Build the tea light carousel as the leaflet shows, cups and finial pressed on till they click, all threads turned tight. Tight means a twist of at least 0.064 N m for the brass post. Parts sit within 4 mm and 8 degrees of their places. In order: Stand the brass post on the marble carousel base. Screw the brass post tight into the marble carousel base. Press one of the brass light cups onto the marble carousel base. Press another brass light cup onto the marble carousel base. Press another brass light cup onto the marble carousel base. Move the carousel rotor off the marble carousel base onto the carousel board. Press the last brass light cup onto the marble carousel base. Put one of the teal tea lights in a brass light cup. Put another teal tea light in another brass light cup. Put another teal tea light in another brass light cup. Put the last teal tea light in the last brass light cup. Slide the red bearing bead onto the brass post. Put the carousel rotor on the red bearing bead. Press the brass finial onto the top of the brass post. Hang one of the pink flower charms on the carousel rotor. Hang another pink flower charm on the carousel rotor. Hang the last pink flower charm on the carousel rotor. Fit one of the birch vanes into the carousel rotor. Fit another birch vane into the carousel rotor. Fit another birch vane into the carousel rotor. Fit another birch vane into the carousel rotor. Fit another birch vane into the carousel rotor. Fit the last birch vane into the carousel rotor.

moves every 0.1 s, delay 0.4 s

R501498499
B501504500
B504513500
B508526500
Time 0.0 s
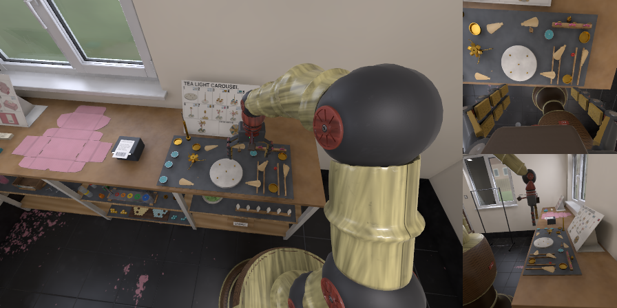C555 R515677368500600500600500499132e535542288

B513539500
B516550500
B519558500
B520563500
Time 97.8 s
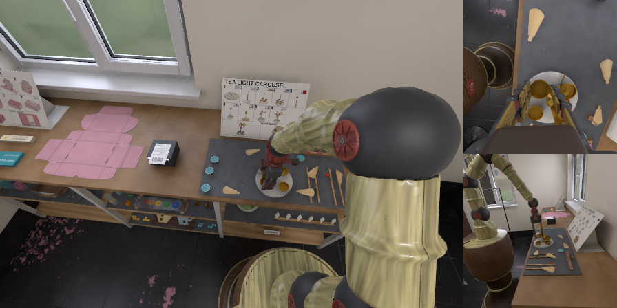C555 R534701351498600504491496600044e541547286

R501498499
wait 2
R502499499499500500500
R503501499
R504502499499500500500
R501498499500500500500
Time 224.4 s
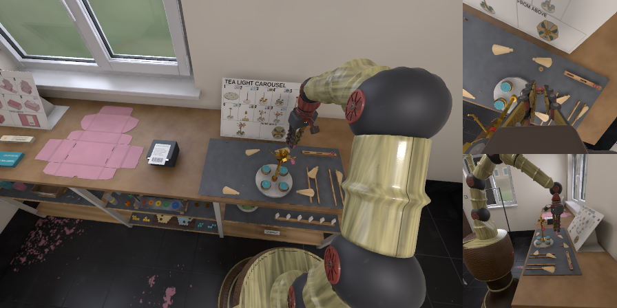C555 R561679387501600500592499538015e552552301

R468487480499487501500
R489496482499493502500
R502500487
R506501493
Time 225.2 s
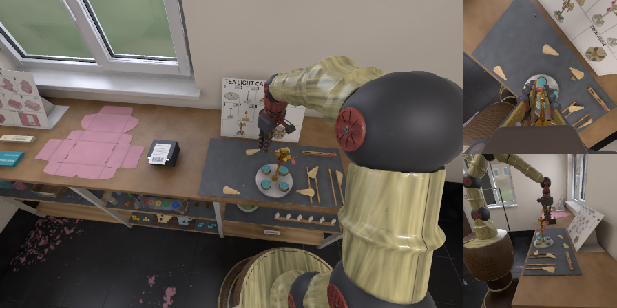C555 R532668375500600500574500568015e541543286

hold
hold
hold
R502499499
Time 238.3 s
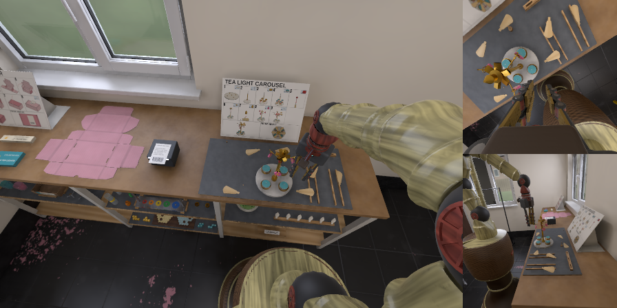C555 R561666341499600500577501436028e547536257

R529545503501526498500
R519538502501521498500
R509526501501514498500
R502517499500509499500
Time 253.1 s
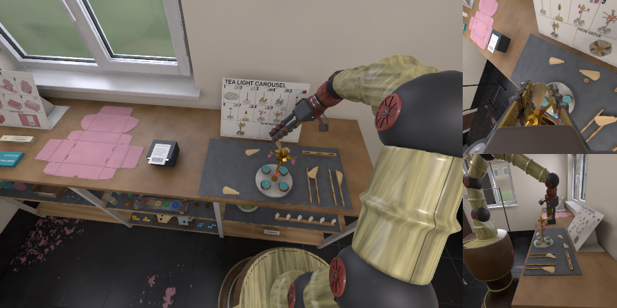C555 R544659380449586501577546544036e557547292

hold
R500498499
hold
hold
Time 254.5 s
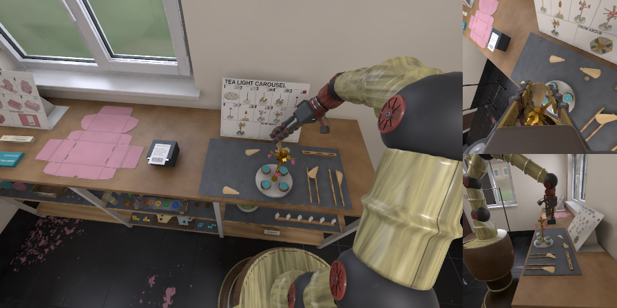C555 R544659378449586500577546544036e557546290

R499500498498498499500
R498501498496496499500
R498502499495495498500
R498501499495495498500
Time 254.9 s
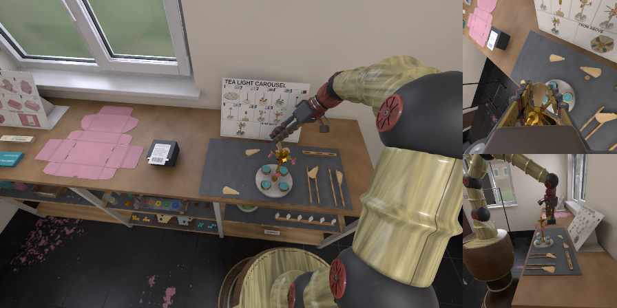C555 R544659378449586499577546544036e557547291

R499501498497496498500
R500500498499497499510
R501499498500499500509
R501499498
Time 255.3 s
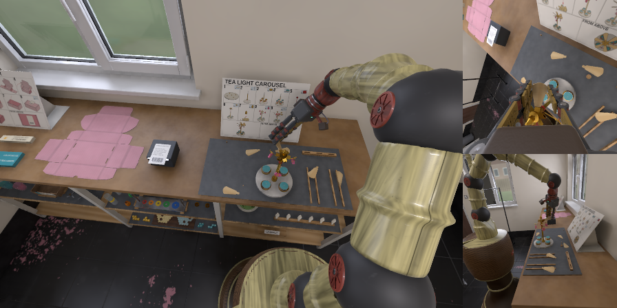C555 R543660378451587492576547545036e557548294

hold
hold
hold
R501497500
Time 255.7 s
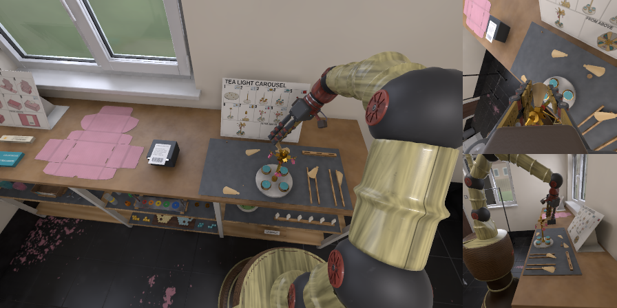C555 R543660378452587489575547546036e556549296

R503490501
R508482504500501499500
R517473513497507497500
R526473522493515494504
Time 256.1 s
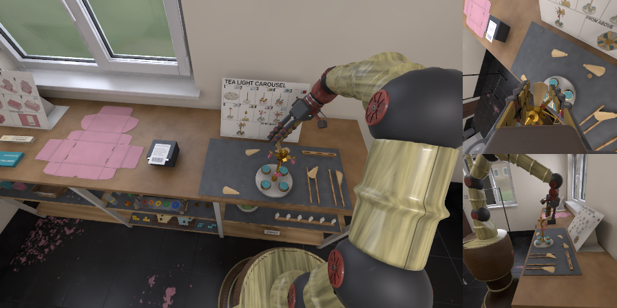C555 R543661378452587489575547547045e556549296

R530498530488529489500
R528529531485541484500
R523554526484548482500
R520561521487549482500
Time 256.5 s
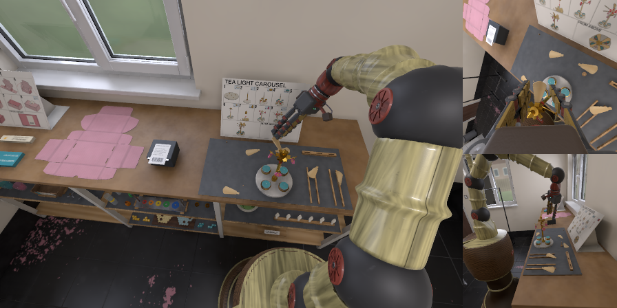C555 R548653382454588490579546541045e557548296

R518564516490549482500
R518563515493549483500
R516563514495548484500
R515560514498545486500
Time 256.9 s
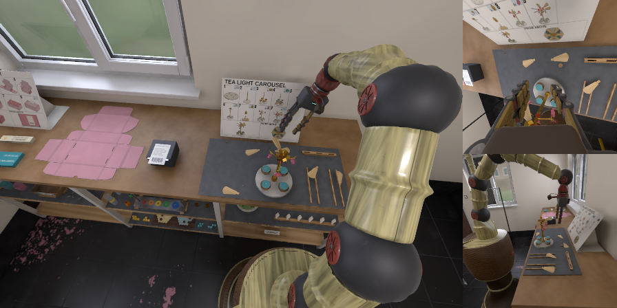C555 R558666394469595492594530483049e559553305

R512552511500539488500
R508541506501531490500
R503527502502522493500
R500516500502514496500
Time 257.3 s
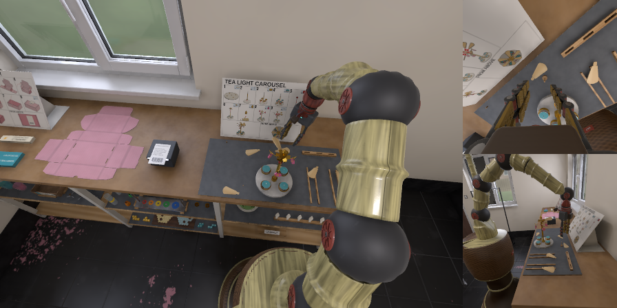C555 R565691400487599496566506425049e558562315

R499508498501507498500
hold
R500499499
hold
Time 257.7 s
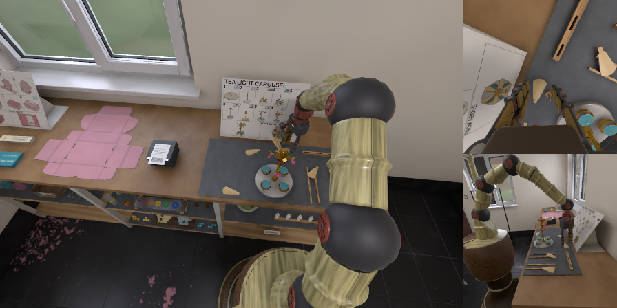C555 R568706403499600499533500406049e557570322

hold
R500503499
R500508499
R500511499
R501509500
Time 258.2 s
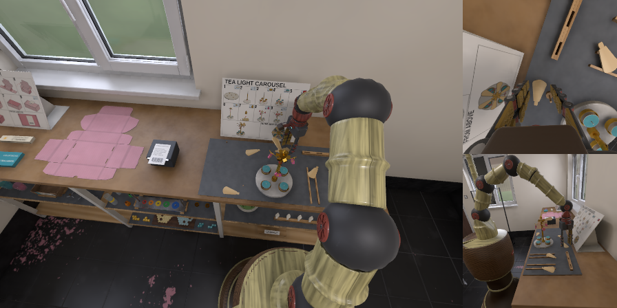C555 R568708403500600500529500404049e556571323

R501507499
R500504498501500500460
R500502498501500500460
R500501499500500500460
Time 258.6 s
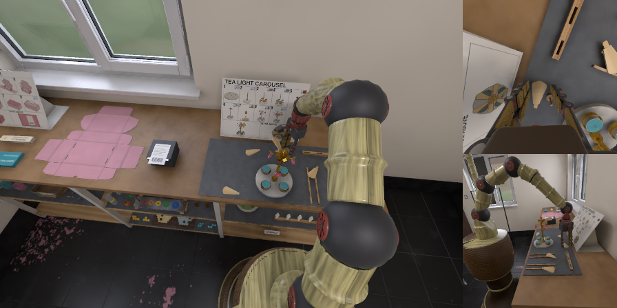C555 R568712403500600500529500404049e556572324

hold
hold
R500501499501500500490
R499501500501500500490
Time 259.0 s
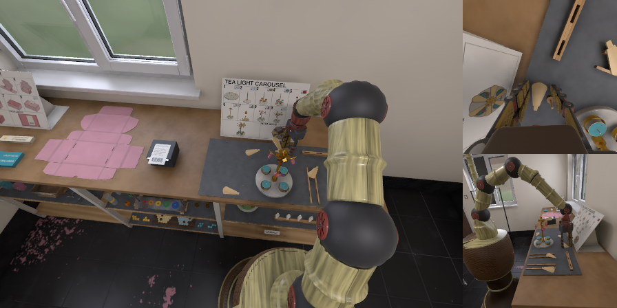C555 R568713403500600500529500404049e557573325

R499501500501500500490
R499501500500500500490
R499501500501500500490
hold
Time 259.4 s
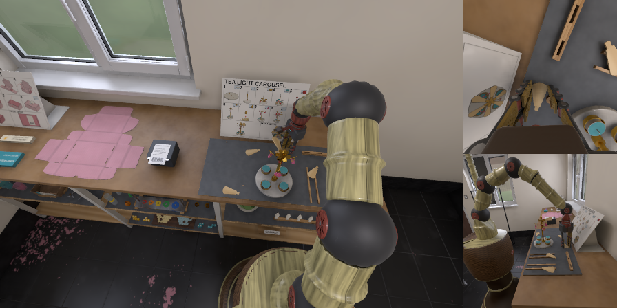C555 R568713403500600500529500404037e557574325

hold
R500501499
hold
R500499498
R500491498
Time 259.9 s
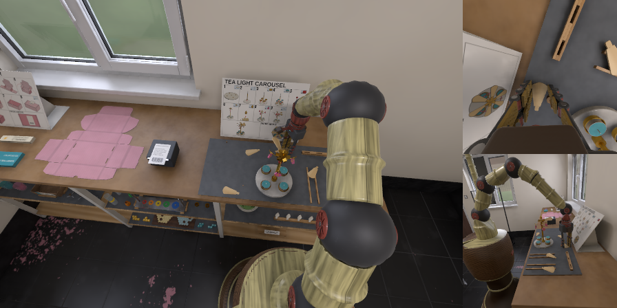C555 R568713403501600500529500404037e556574325

R500479497500499501500
R503459495503495502500
R507445489507490503500
R512436480512483505500
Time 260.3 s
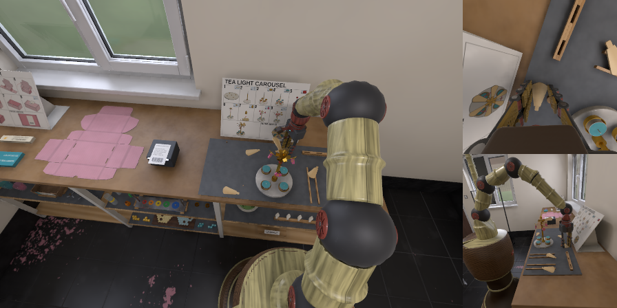C555 R568713403500600500529500404036e556574325

R514435473516478506500
R511436468519474506500
R505438466521474504500
R498440465521475502500
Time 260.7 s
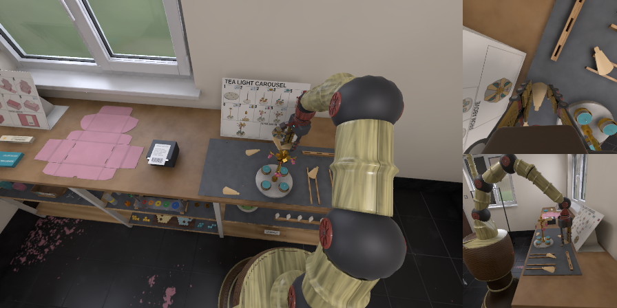C555 R569700401498600505536505407036e557564315

R492445464520477501500
R486460467516481500500
R483477472511487500500
R484493480505493500500
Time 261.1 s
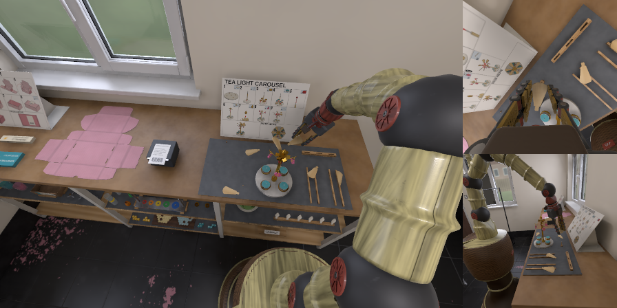C555 R573675390486595528562531428036e558547289

R489500488501497500500
R494502494500499500500
R498500497
hold
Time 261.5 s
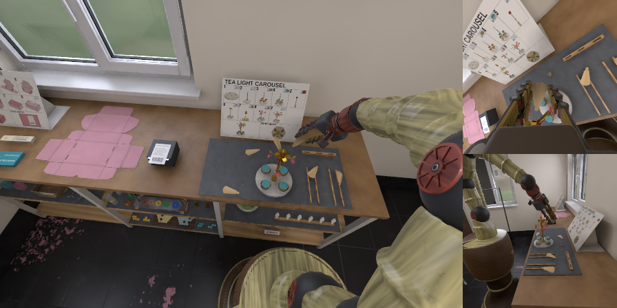C555 R568658378476586545577545455036e553541266

hold
hold
hold
R499499499
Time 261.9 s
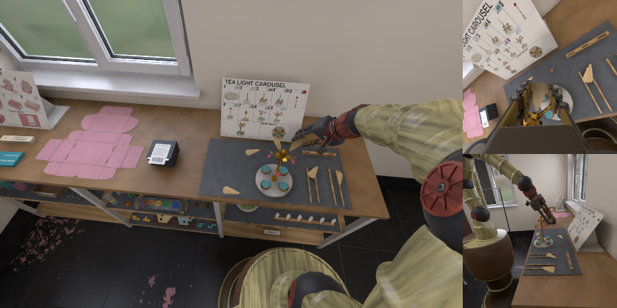C555 R565659374475586545579545458036e551540262

R497499499499500501500
R495499498
R495499497
R496499496
R497499495
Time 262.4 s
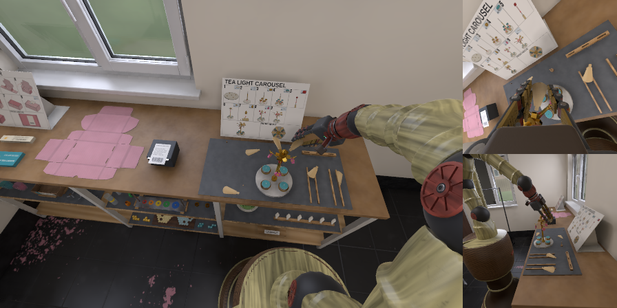C555 R565659374475586545579545458036e551540262

R498499496
hold
R499498499
hold
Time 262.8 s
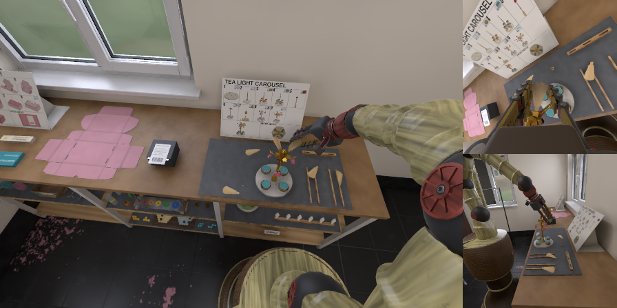C555 R563659373474586544578545457036e551540262

R499498498
R498499496
R497499495
R496499494
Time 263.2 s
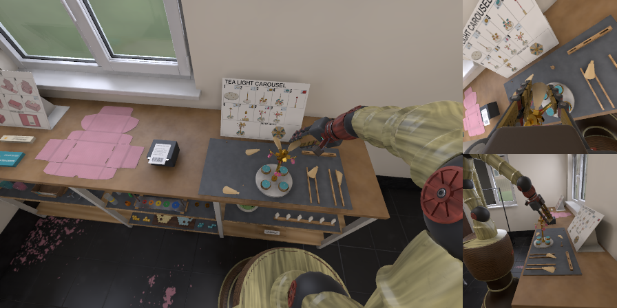C555 R563659373474586544578545457036e551540261

R497499495
R498500496
R499499498
hold
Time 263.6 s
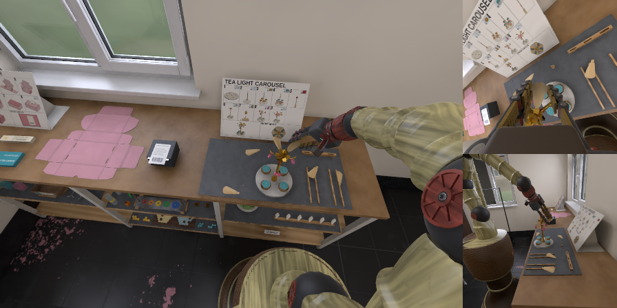C555 R562659372474586545578545457036e550540260

hold
hold
R499500500497497502500
R499502501495495504500
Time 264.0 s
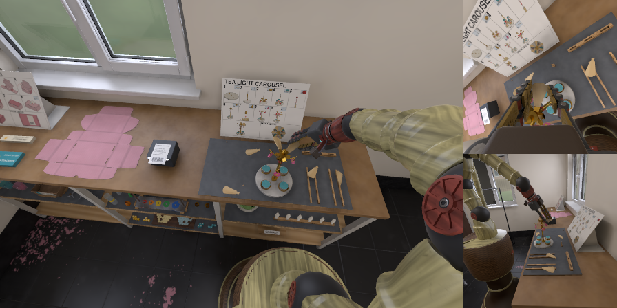C555 R561659371474586545578545457036e550540259

R499503502494494505500
R500502501496495504500
R500500500497496502500
R499499499499498500510
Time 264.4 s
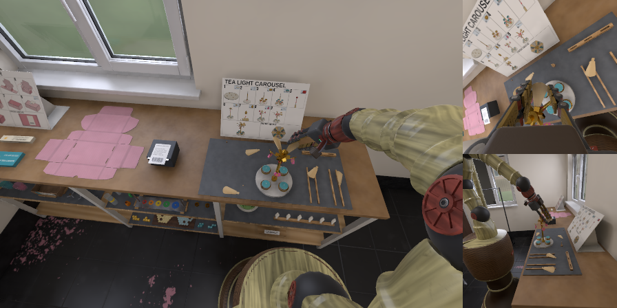C555 R561659371474586544578546458036e550540260

R499499498500499500509
hold
hold
R500499499
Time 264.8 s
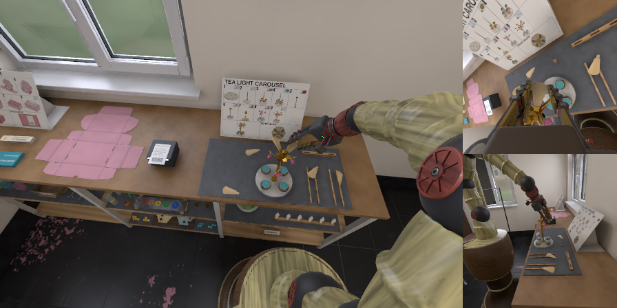C555 R560661372466587536579547460036e553541266

hold
R501497499
R504491498
R508482495
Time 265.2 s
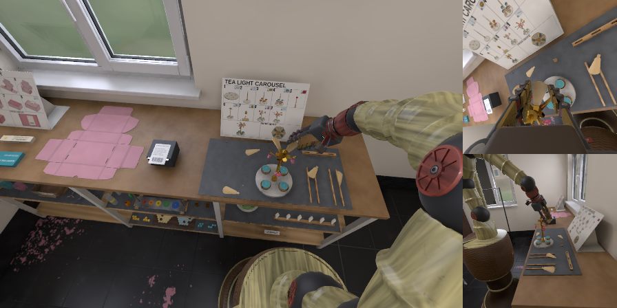C555 R560661372466587535579547461043e553541267

R520473492498502499500
R532472490495503498504
R543493492491506495500
R547523495487510494500
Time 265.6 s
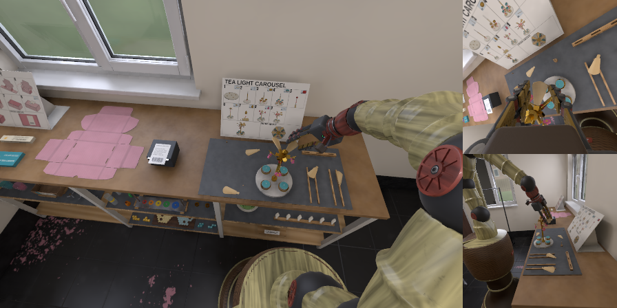C555 R561660372466587535579547461045e553541266

R539549497485512493500
R530560498486512492500
R522564496487511491500
R519564496488511491500
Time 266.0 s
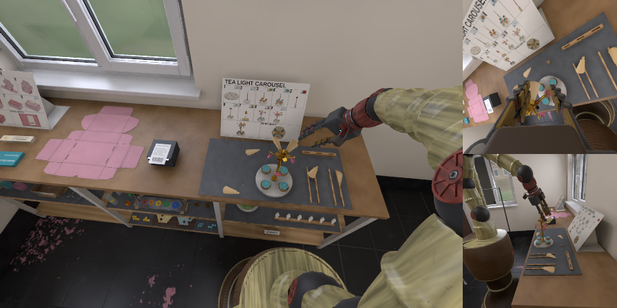C555 R572652369470590532578542455045e554539265

R517562496489510491500
R516559497490510491500
R512551498492509492500
R507541498494507493500
